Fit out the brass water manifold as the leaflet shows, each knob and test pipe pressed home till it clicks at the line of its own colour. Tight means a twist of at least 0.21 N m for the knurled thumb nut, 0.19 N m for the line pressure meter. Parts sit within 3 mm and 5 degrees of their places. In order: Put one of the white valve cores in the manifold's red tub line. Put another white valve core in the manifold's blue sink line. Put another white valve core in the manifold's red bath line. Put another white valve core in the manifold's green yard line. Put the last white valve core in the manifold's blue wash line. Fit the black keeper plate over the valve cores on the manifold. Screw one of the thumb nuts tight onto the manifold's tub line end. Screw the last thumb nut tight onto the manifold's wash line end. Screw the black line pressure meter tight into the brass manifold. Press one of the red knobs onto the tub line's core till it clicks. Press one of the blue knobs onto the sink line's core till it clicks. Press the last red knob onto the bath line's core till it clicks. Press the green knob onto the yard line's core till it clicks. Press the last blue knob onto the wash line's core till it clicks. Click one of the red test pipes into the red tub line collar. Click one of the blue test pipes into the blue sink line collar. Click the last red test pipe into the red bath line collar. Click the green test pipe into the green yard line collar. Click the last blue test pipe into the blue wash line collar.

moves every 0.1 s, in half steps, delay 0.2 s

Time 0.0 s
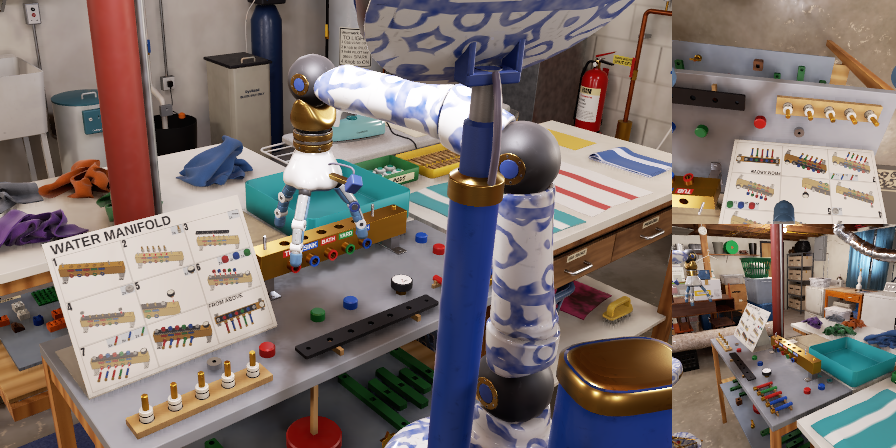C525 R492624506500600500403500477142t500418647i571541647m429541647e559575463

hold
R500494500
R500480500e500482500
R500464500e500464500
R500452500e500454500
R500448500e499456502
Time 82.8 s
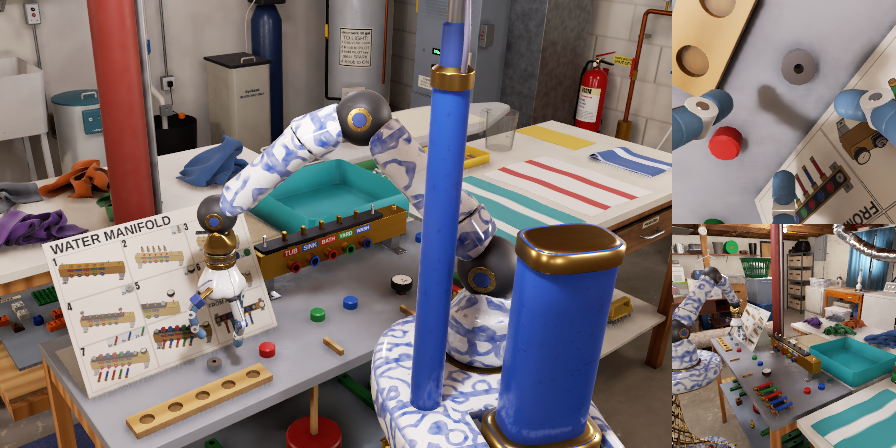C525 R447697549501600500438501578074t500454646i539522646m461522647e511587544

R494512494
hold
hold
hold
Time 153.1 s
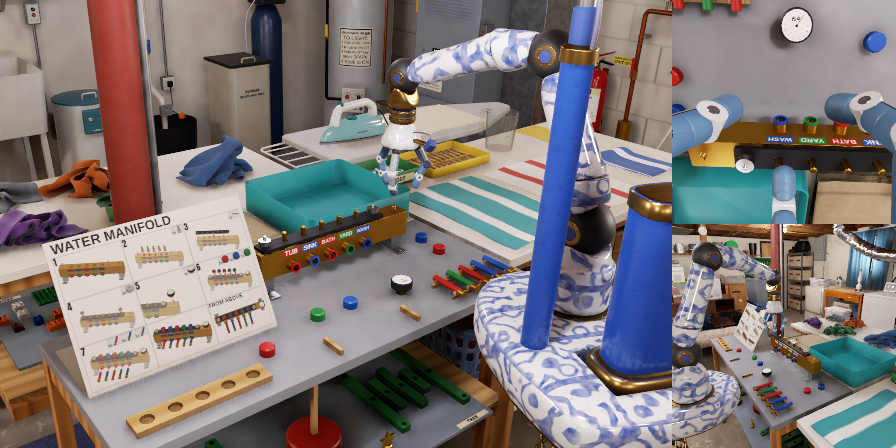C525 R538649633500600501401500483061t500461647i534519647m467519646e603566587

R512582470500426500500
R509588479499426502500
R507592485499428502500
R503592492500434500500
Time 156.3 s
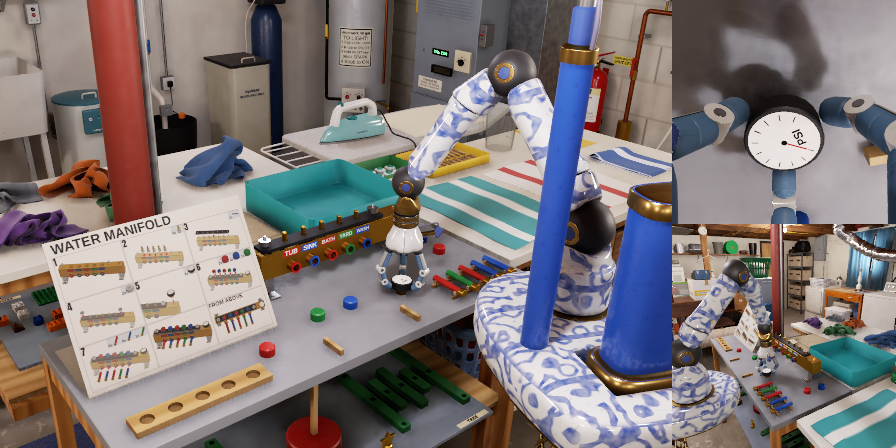C525 R542707621499600500488500401052t500466647i529517647m470517646e589580606

Rt500503499i497498499m503498499
Rt500508497i491495496m509494496
Rt500513496i485491494m515491494
Rt500514495i483490493m517490493
R500490500
R500476500
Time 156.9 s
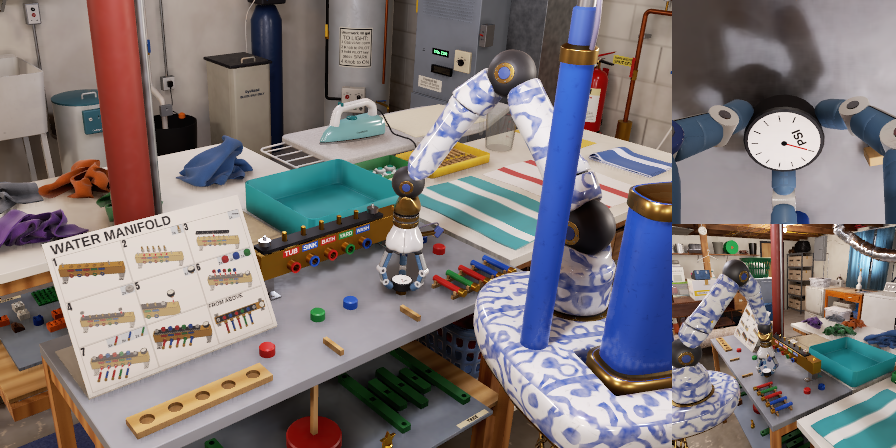C525 R542707621499600500488500401046t500469646i527516646m473516646e589580606

R501464513
R501462536500502500500
R502458560500504500500
R501452577498508499500
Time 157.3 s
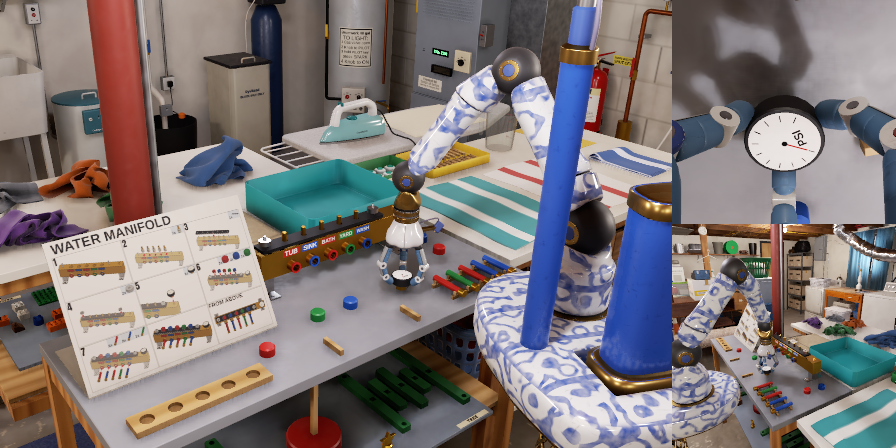C525 R542704621499600500488500401046t500470646i527516646m473516646e591578605

R500442588500510500500
R502436596501512498500e516500513
R504432600501514498500e510506514
R501434603500516500500
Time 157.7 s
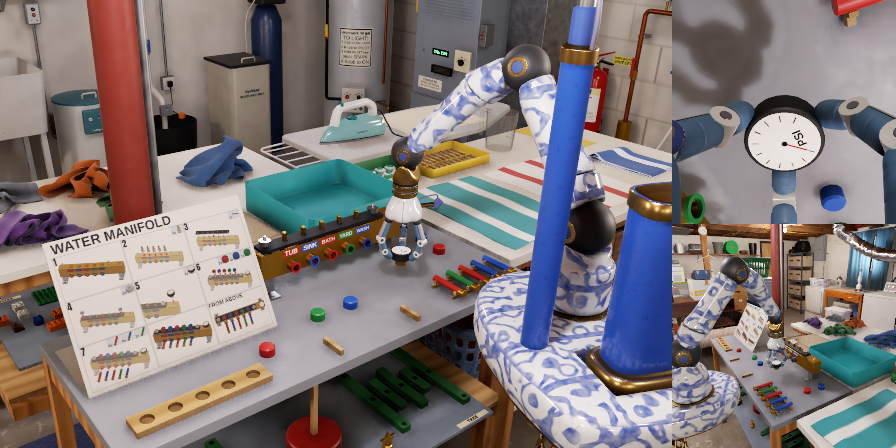C525 R542694634500600499484499401046t500470646i527516646m473516646e597577608

R499442602500514500500
R498452599500512500500
R496464590501512498500
R495472582503510499500
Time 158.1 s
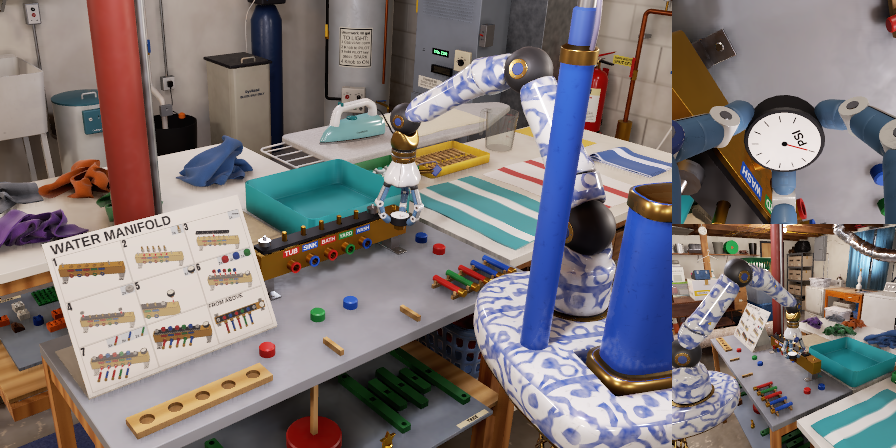C525 R542680656500600499474499404046t500470646i527516646m473516646e599580613

R494480572502506501500
R495484563502506501500
R497492548
R497500531
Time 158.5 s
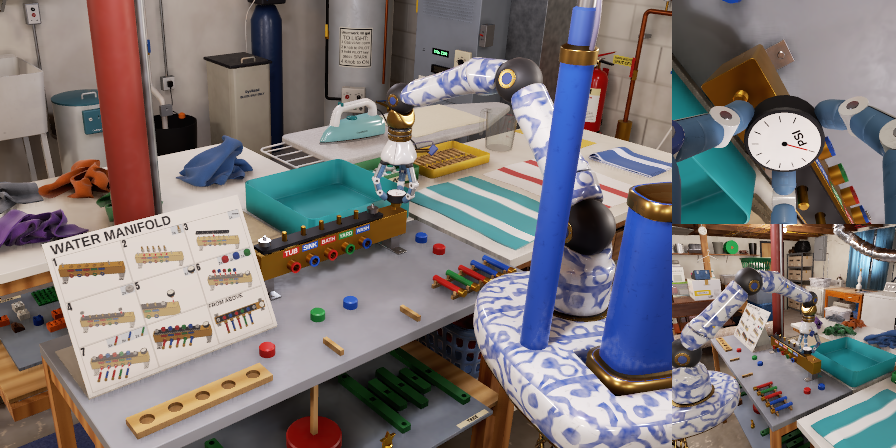C525 R542673676500600499466500406046t500470646i527516646m473516646e596587620

R496504517
R498504506
hold
hold
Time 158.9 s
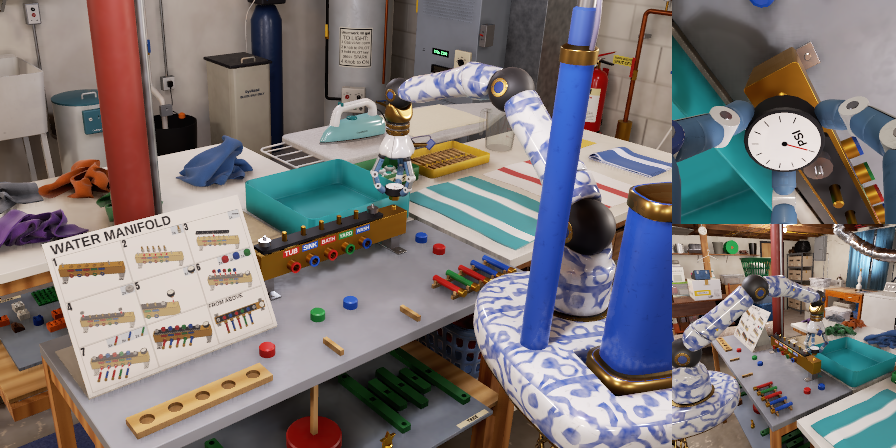C525 R541672683500600500464500407046t500470646i527516646m473516646e594593624

hold
R500500500
R502504501
R503510502
R502510501
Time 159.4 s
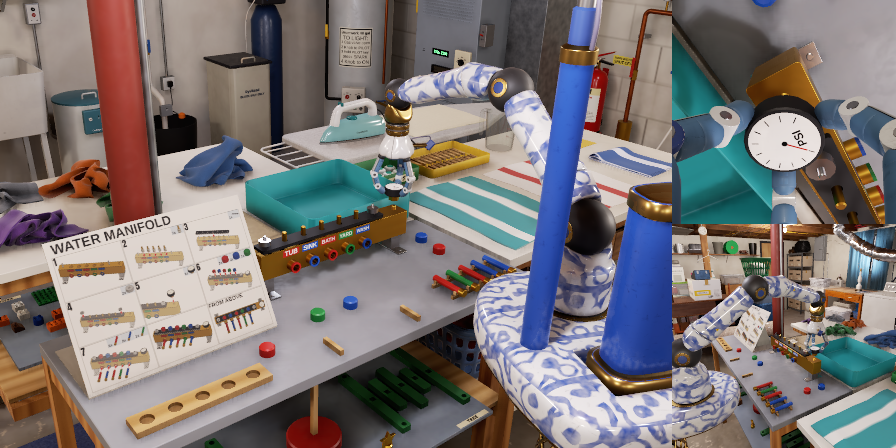C525 R541672684500600500464500407046t500470646i527516646m473516646e594593625

R500508500
R500508500
R500510500m517492494
R501510498
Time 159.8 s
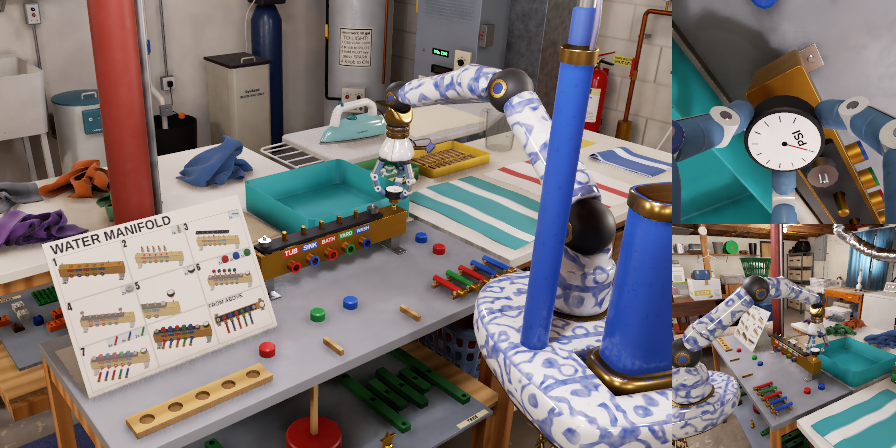C525 R541674684500600500464500407046t500470646i527516646m473516646e594593625

R501510498
R502508501
R502508501
R500508500
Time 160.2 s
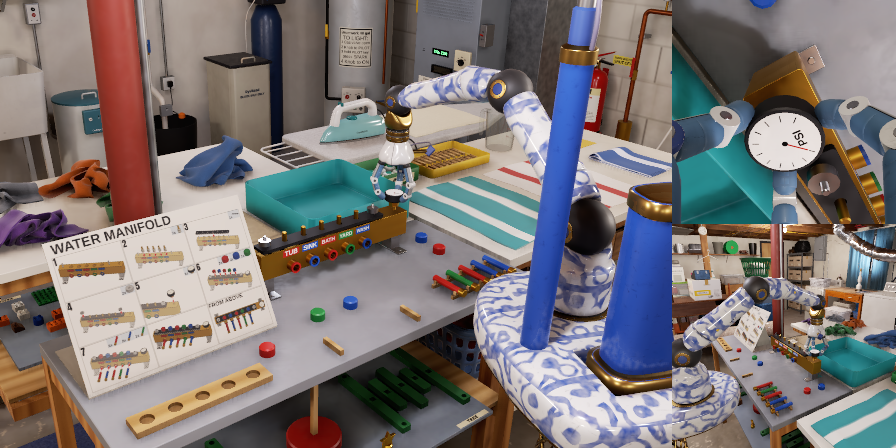C525 R541677684500600500465500407046t500470646i527516646m473516646e594594625

R500508500
R500506500
R500498500
hold
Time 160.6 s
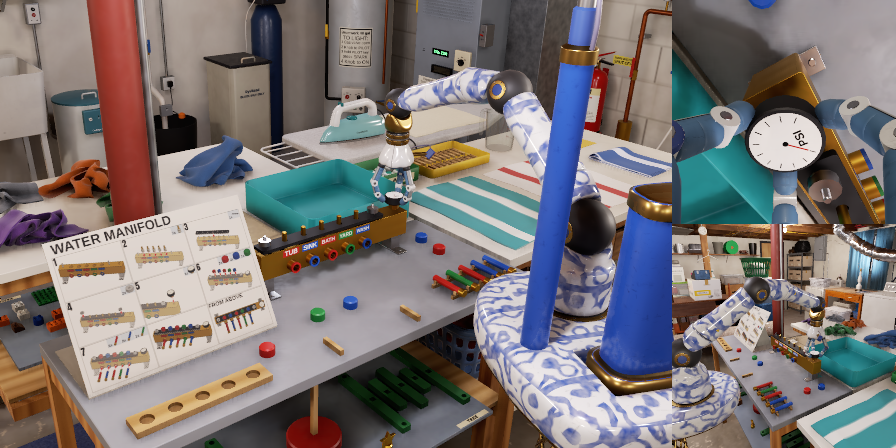C525 R541678684500600500465500407045t500470646i527516646m473516646e594594626

hold
Rm516490493
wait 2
R502500501500524500500
R502500501500552500500t500512496m515491494
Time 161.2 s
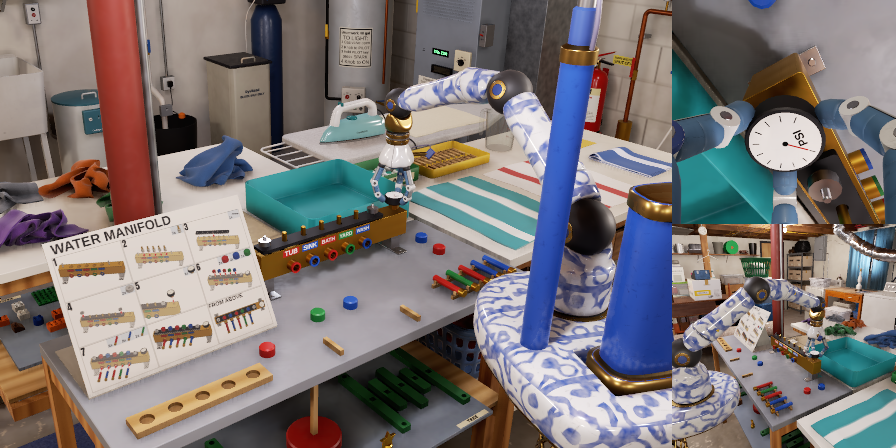C525 R541678684500600500464500407045t500470646i527516646m473516646e594594626

R502500501501582498500t500511497i485491494
R499500502501606498500m514491495
R499500502500618500500
R501500503500620500500i484492494m513491495
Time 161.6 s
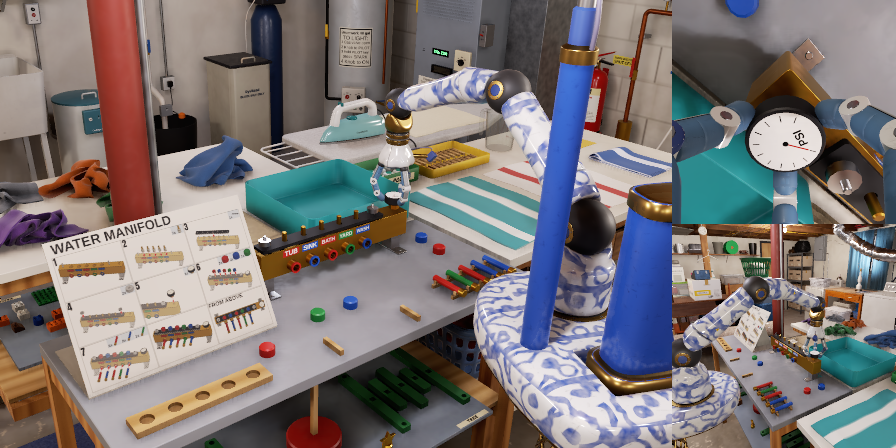C525 R541678684500600500435500424046t500470646i527516646m473516646e592594624

R501500503500620500500m512491495
R501500503500620500500
R501502503500622500500
R501502503501622498500
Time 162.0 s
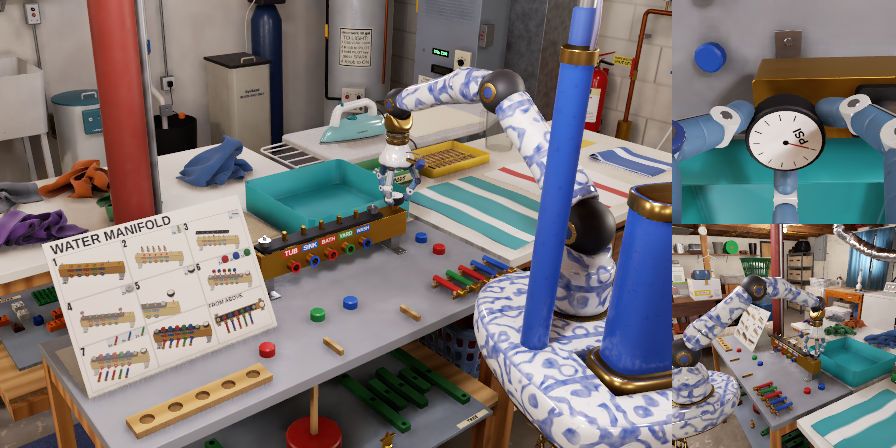C525 R541678684500600500400500500046t500470646i528515646m474516646e588593622

R500500504501622498500
R500502504500620500500i484494495m511491496
R500502504500620500500
R501502503501622498500
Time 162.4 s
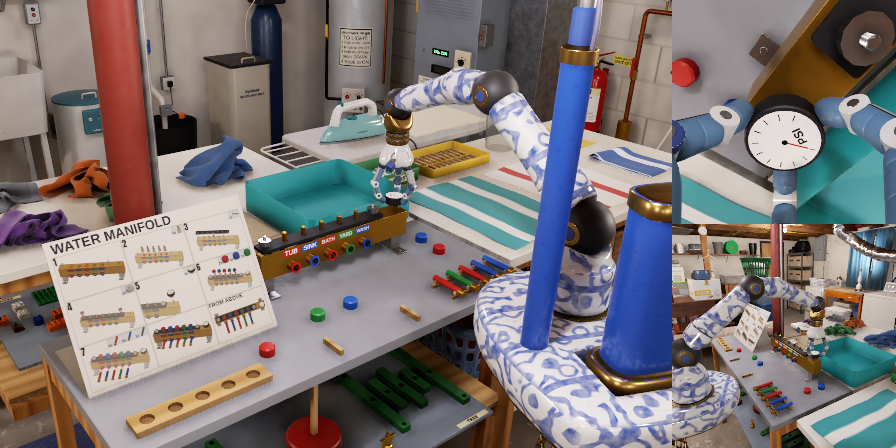C525 R541678684501600500437500577046t500469647i528515646m474516646e584593619

R502502504501622498500
R502502504501620498500
R502502504501620498500
R502502504501622498500i486494495m513494495
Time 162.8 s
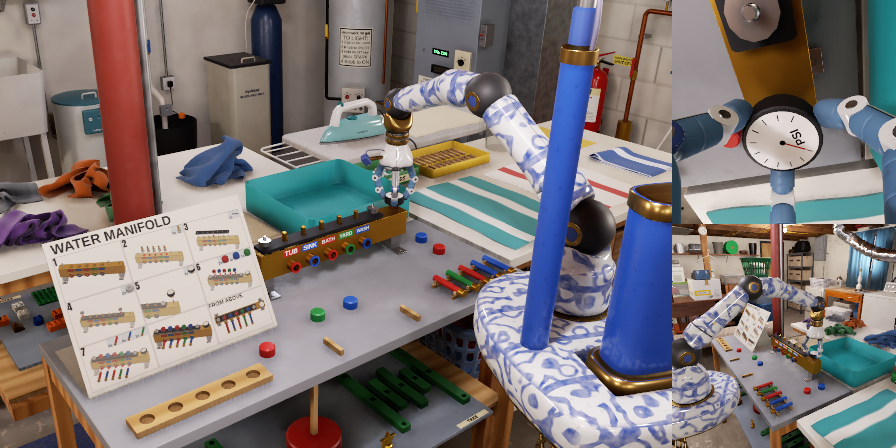C525 R541678684500600499519501598046t500468647i527515646m473514646e580594616

R502502504503620499500
R502502504503622499500
R503502502501620498500
R502502504501614498500
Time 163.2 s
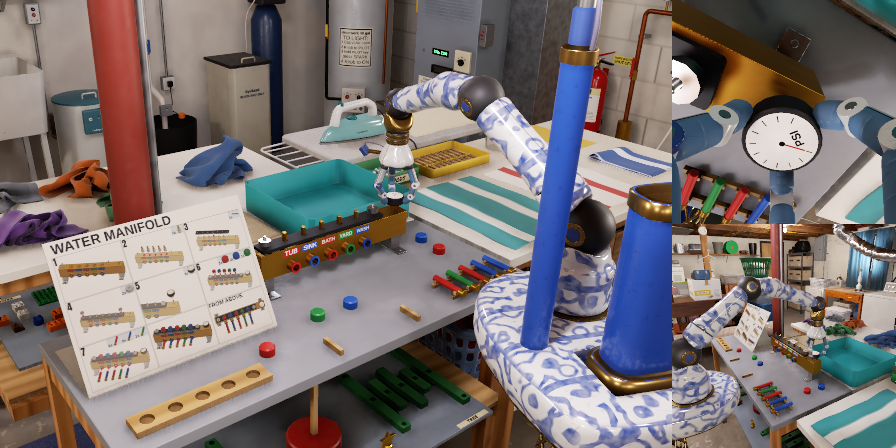C525 R541679684500600500588500548046t500468647i526515646m472514646e576595614

R502502504501574498500i488493495m515494495
hold
Ri489491495m516494495
hold
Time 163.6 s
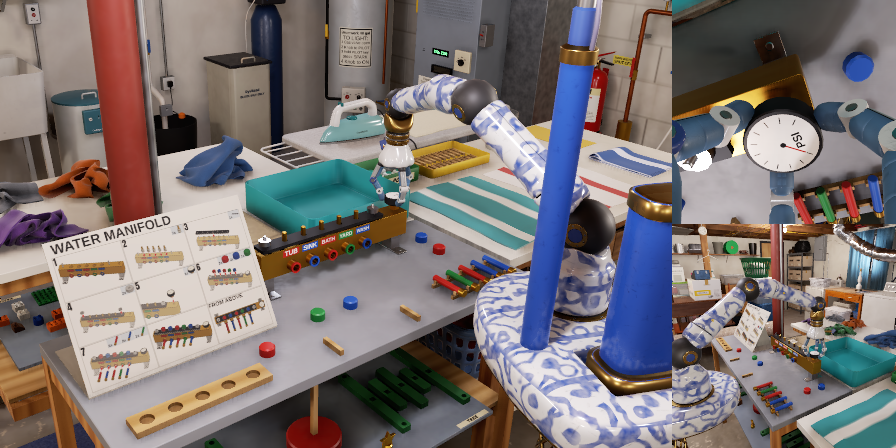C525 R541679684500600500598500479046t500469647i525516646m471515646e573596611

R502500501500500500500
hold
hold
hold
R500500500500500500500
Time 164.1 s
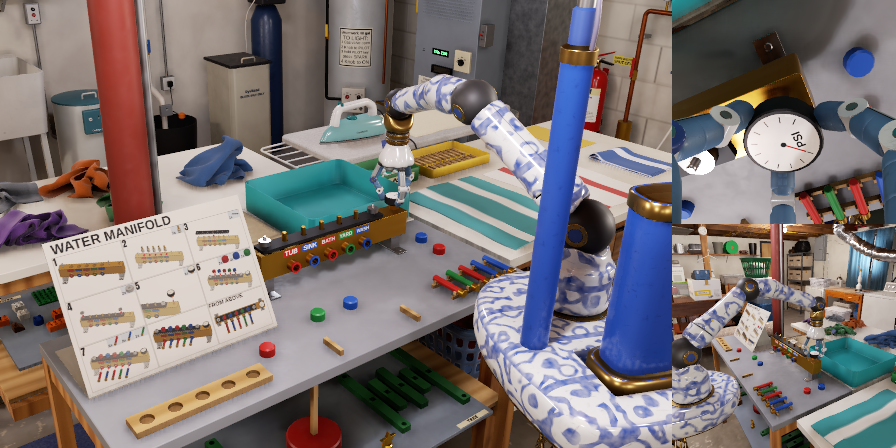C525 R541679684500600500596500473046t500470647i526516646m472515646e572596611

hold
hold
hold
R500500500500500500500
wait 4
R502500501500494500500t500506498i493494498m509497498
R502500504500488500500t500501500i499499500m501500500
R502500504501478498500t500499500i501500500m499500500
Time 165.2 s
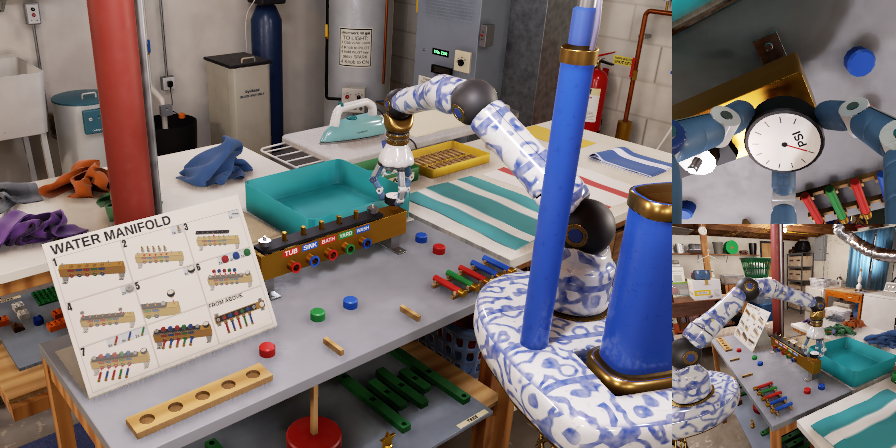C525 R541679684500600500596500473046t500470647i526516646m472516646e572596611

R503500502501466498500t500499500i501501500m499501500
R502500501500434500500t500498500i502501500m500501500
R500500500499404502500t500498500i503502500m499502500
R502500501500386500500t500494500i505502500m496503500
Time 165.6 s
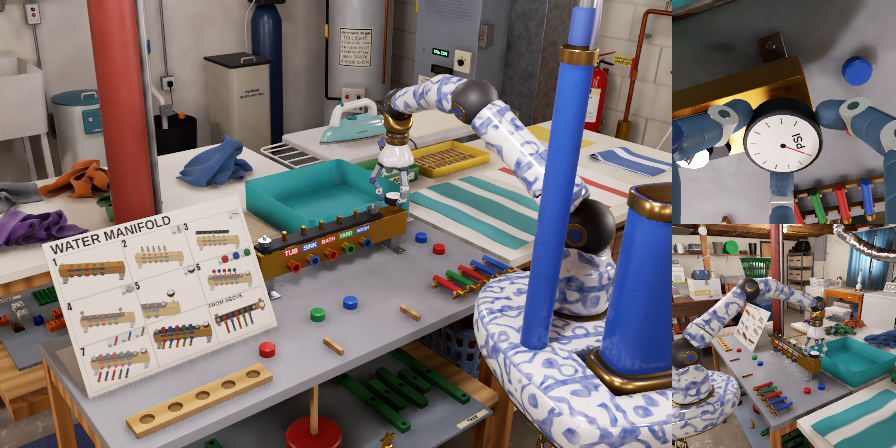C525 R541679684501600500599500488050t500468647i527516646m469516647e573596612

R500500500500384500500t500494499
R500500500500384500500t500495499i503501500m498501500
R500498500499386502500t500499500
R501498498499386502500t500501500m501500500
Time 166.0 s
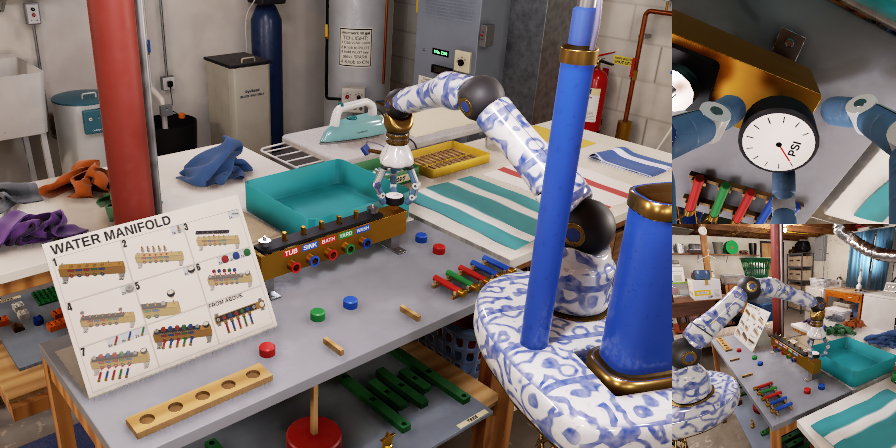C525 R541679684501600500580499560059t500462647i531518647m467519647e577594614

R500500500500384500500
R500500500500384500500
R500500500498384499500
R500500500497384501500
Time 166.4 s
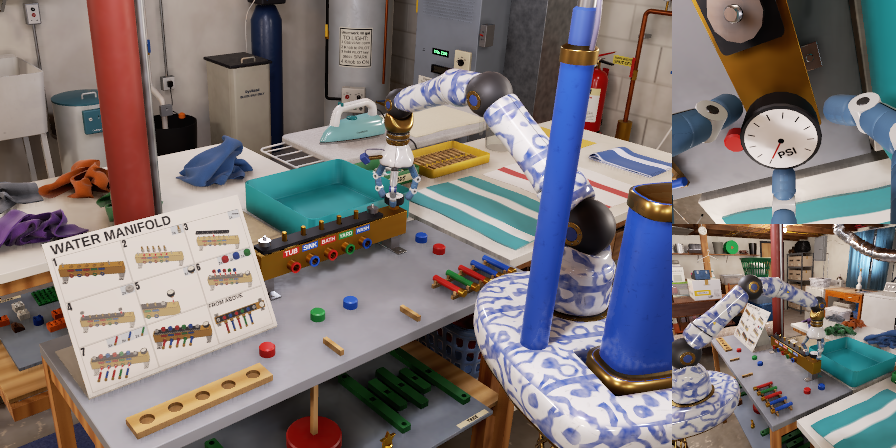C525 R541679684500600500519500598061t500461646i533519647m466519647e581593617

R500500500499386502500
R501500498499386502500
R501498498500386500500
R500498500500386500500
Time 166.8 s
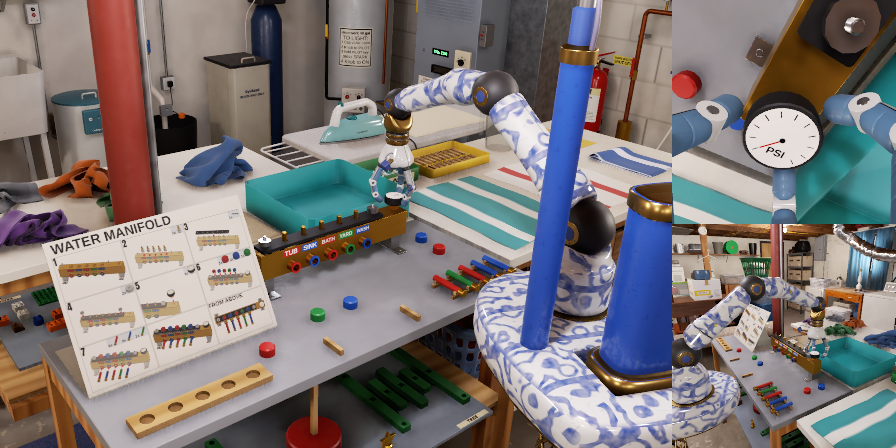C525 R541679684500600500431500572060t500461646i533519647m467519647e586593620

R500500500500384500500
R500500500499384502500
R500500500499384502500
R500500500500386500500
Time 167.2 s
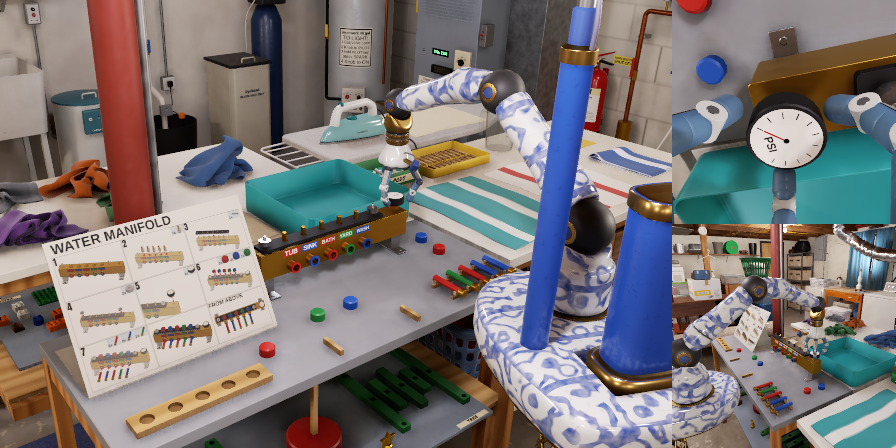C525 R541679684500600500400500497060t500461646i533519647m467519647e590593623

R500500500500386500500
R500498500500384500500
R500498500499384502500
R499500497499384502500
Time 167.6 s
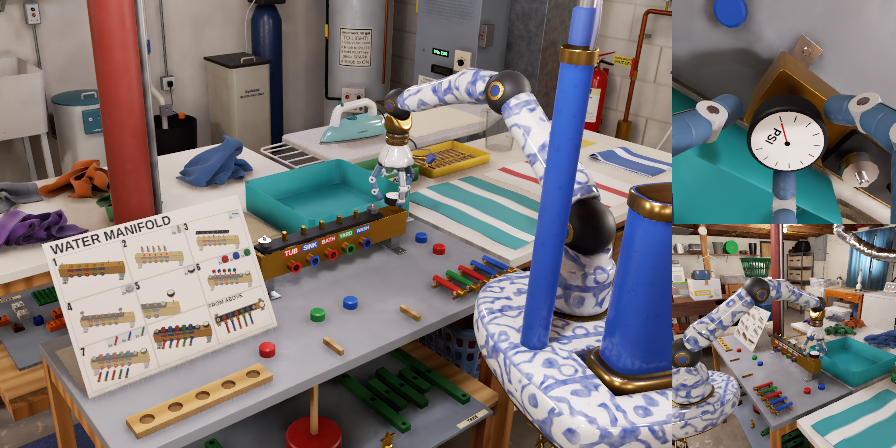C525 R541679684500600500428500430060t500461646i533519647m467519647e594595626

R501500498500394500500
R500500500500432500500
R500500500500474500500
hold
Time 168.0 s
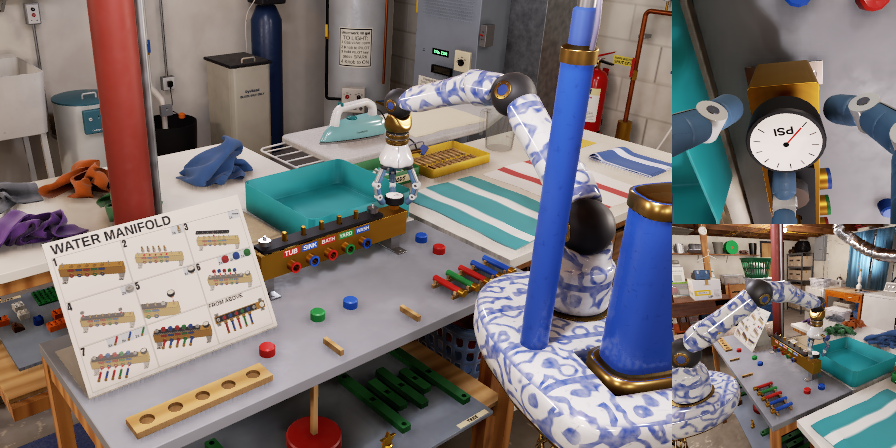C525 R541679684500600500504500400060t500461646i533519647m467519647e597596629

hold
hold
hold
hold
R502500501
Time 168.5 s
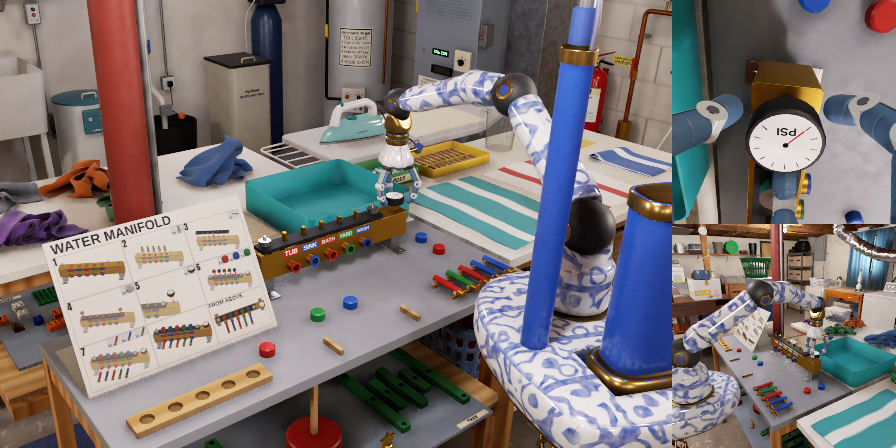C525 R541679684501600500524500403060t500461646i533519647m467519647e598596629

hold
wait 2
R498498499500502500500t500504500i496498500m505497500
R499498497500506500500
R499498497500508500500t500505500i496497500m505497500
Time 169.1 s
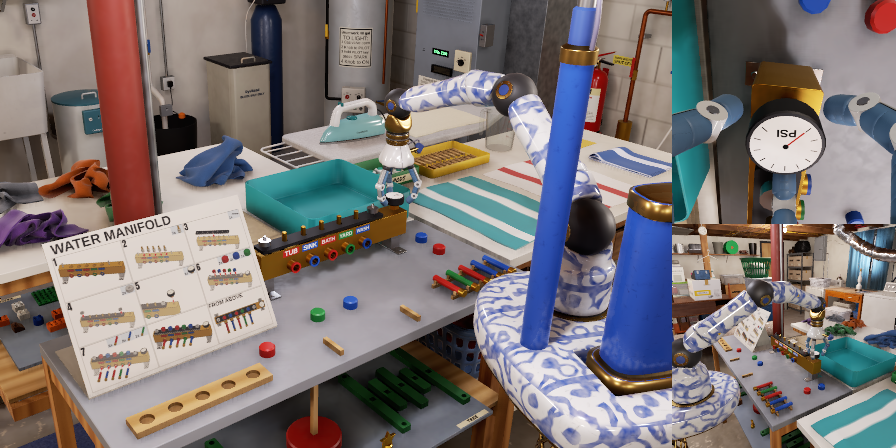C525 R542679684501600500524500403060t500461646i533519647m467519647e598597629

R499498497500508500500t500504500i496497500m505497500
R500498500500508500500t500504500i496498500m500500499
R500500500500510500500t500504500i499500500m500500499
R500500500500516500500t500501500i497499499m504497499
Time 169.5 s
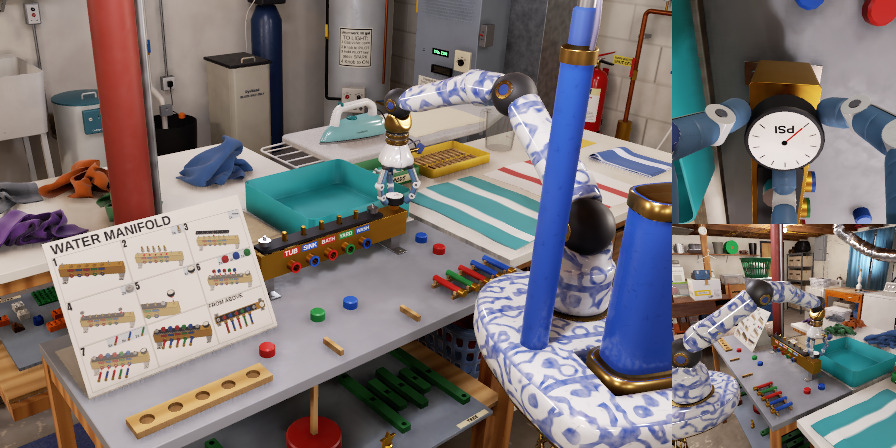C525 R541679684501600500518500402049t500467646i529516647m472517647e597596629

R498500499500530500500t500504498i492496497m511493497
R498498499500562500500t500508497i486493495m515491495
R500498500500594500500t500510496i484493494m515491494
R502498501500612500500t500510497
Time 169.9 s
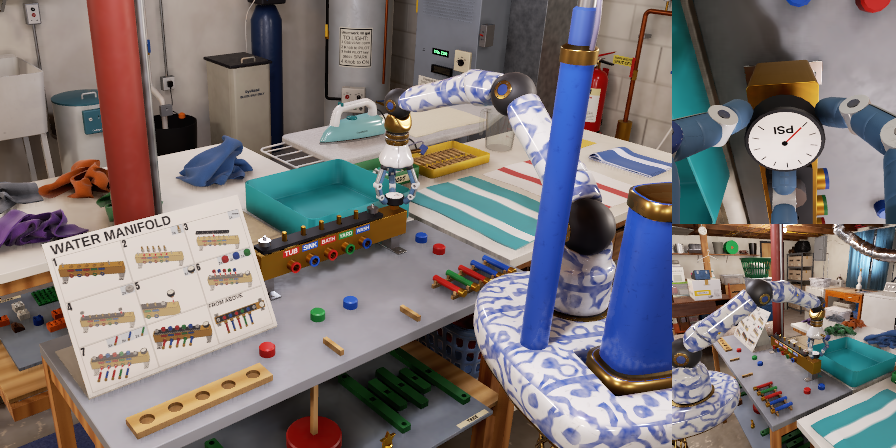C525 R541679684500600500501500400047t500469646i528515646m473516647e597596629

R500498500500616500500
R500498500500614500500
R500498500500614500500
R500498500498616499500
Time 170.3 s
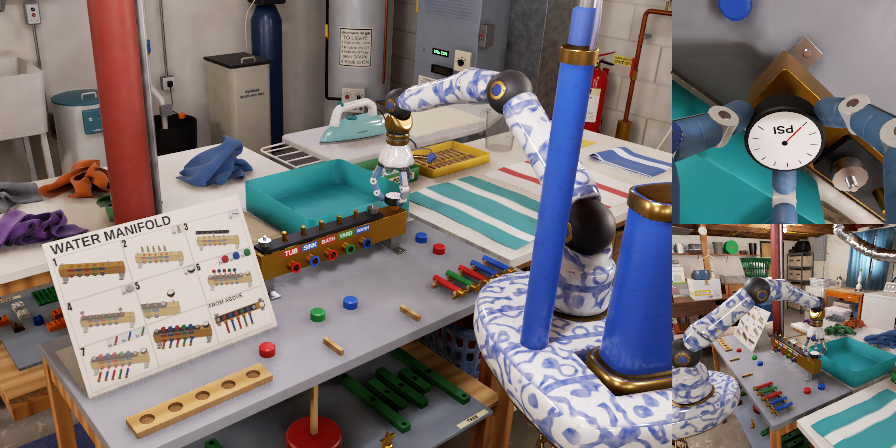C525 R541679684500600500429499430046t500469646i528514646m474515646e594594626

R500498500498616499500e476496482
R500498500500614500500
R500498500500614500500
R500498500498614499500
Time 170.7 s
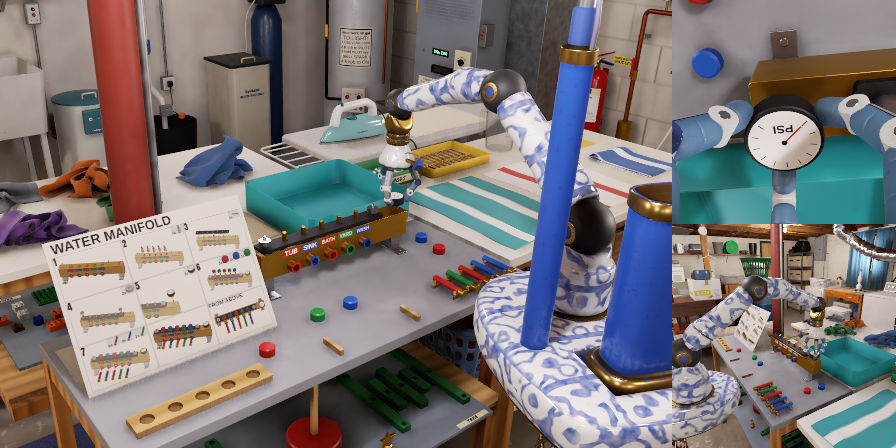C525 R541679684499600499400499496046t500469646i528514646m474515646e590593623

R500498500498614499500
R500498500500614500500i484495495m514492495
R500498500500616500500
R502498501500616500500
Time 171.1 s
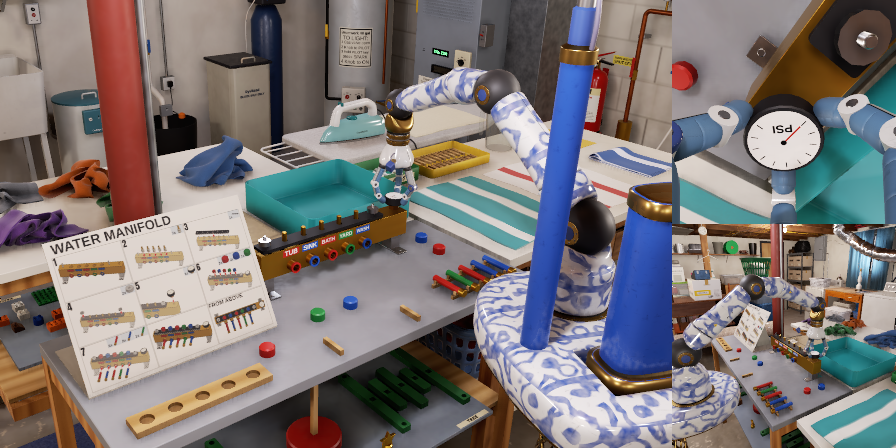C525 R541679684499600500437500578046t500469646i528514646m473515646e586593619

R502498501500614500500
R500498500500614500500
R500498500498614499500
R502498501498616499500
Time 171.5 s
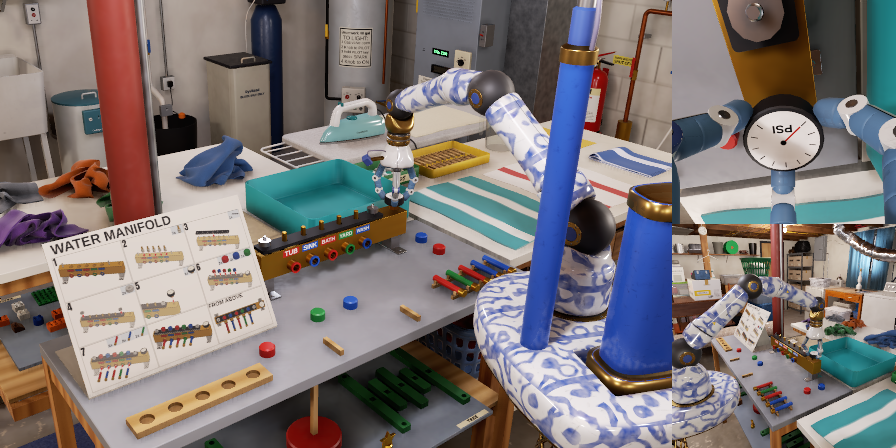C525 R541679684499600501516500599046t500469646i527514646m473515646e582592616

R502500501501614498500
R502500501501614498500
R500498500500616500500i485495495m515494495
R502498501500616500500
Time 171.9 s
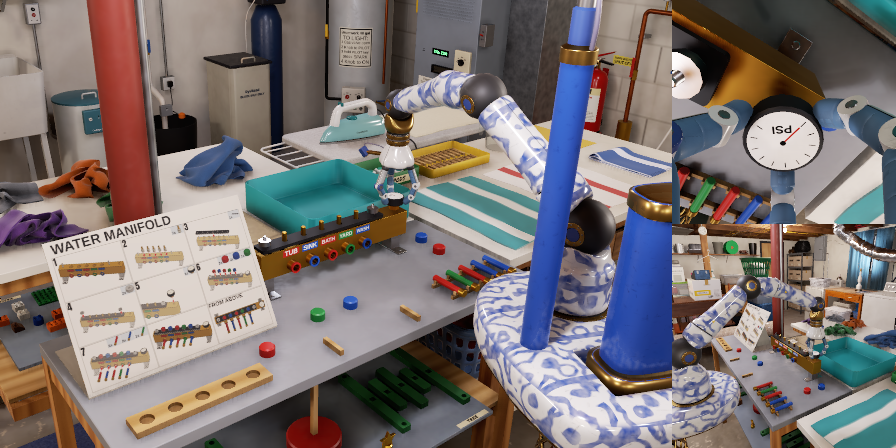C525 R541679684500600501584500554046t500469646i527514646m473515646e578593614

R502498501500606500500
R502498501500566500500
R502498501500526500500
hold
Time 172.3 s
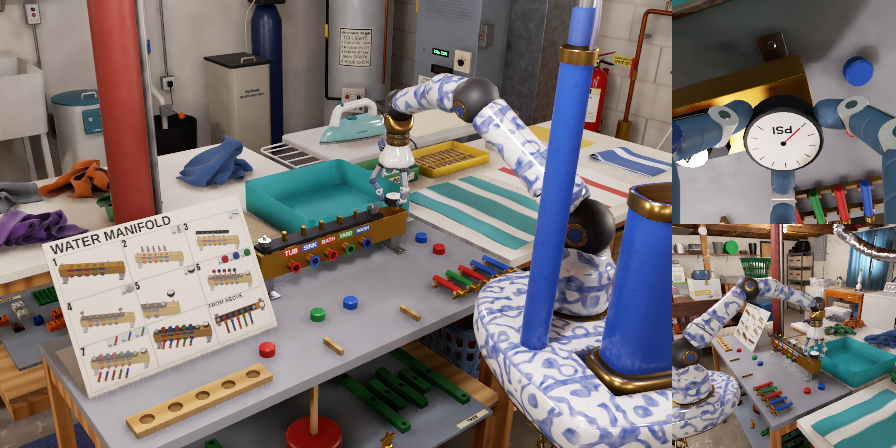C525 R541679684500600500599500486046t500469646i527515646m473515647e574595611

hold
R502498501500494500500t500508497i489496496m512495496
R501498503500490500500t500503499i496499499m504498499
R501498503500480500500t500499500i501500500m500501500
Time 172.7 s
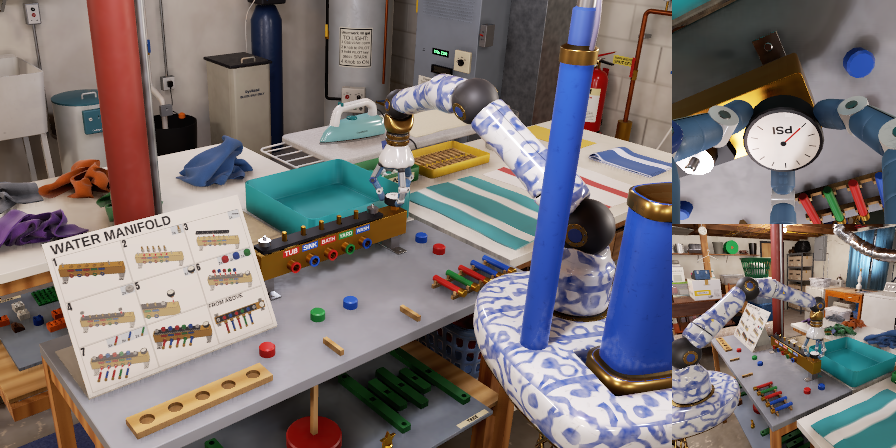C525 R541679684500600500597500474046t500469646i527515646m472515647e573595611

R502498501500466500500t500499500i502500500m500501500
R502500501500432500500t500498500i503500500m500502500
R502500501500402500500t500498500i503501500m500502500
R500500500499388502500t500495500i505503500m496503500
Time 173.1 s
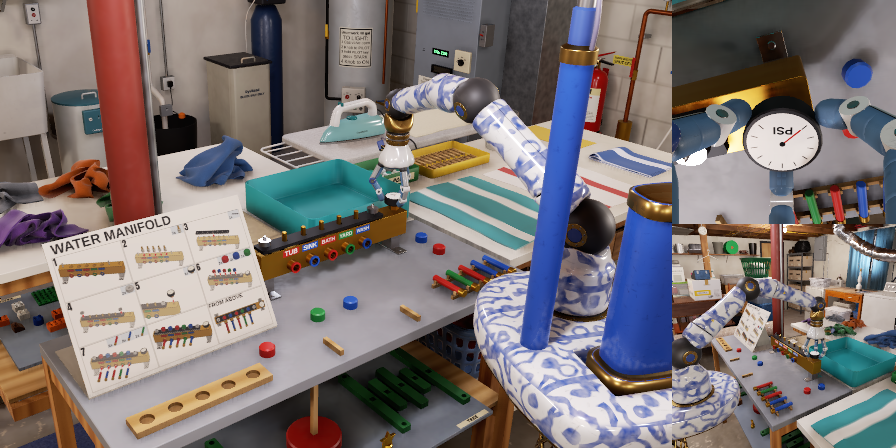C525 R541679684500600500600500494050t500467646i528516646m470516647e574595612

R498498499499386502500t500495500
R498498499500386500500
R500500500502384501500t500499500i501501500m499501499e515494507
R501500498499384502500
